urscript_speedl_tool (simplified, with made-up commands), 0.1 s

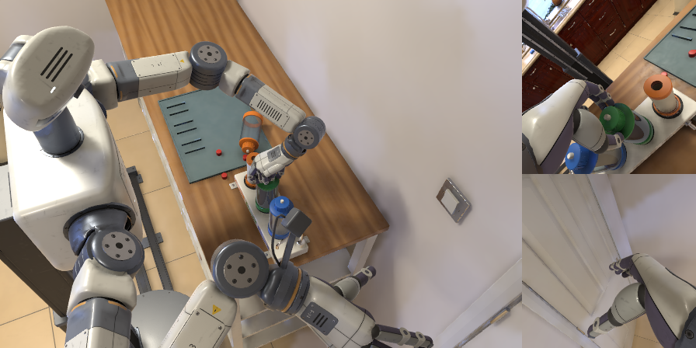R 184 603 218, 81 48 33, 43 -12 -90, 96, tips 15 -12 123, 21 106 124, 4 106 125, -13 107 122, -28 104 102. L 27 1081 780, 0 100 1, 99 0 16, 48, tips 15 -15 124, 24 -78 125, 6 -78 125, -10 -40 65, -21 -39 59. Base. Camera 1269, 1 81 59, 100 -1 0

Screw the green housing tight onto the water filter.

right: speedl(in_tool([0.000, 0.000, 0.000, 0.00, 0.00, 0.00]), a=5)
right: rq_move(0)
right: set_thumb([0.000, 0.000, 0.000])
right: set_index([0.000, 0.000, 0.000])
right: set_middle([0.000, 0.000, 0.000])
right: set_ring([0.000, 0.000, 0.000])
right: set_little([0.000, 0.000, 0.000])
left: speedl(in_tool([-0.002, -0.003, 0.003, -0.04, -0.04, -1.43]), a=5)
left: rq_move(126)
left: set_thumb([0.000, 0.000, 0.000])
left: set_index([0.000, 0.000, 0.000])
left: set_middle([0.000, 0.000, 0.000])
left: set_ring([0.000, 0.000, 0.000])
left: set_little([0.000, 0.000, 0.000])
set_base([0.000, 0.000, 0.00])
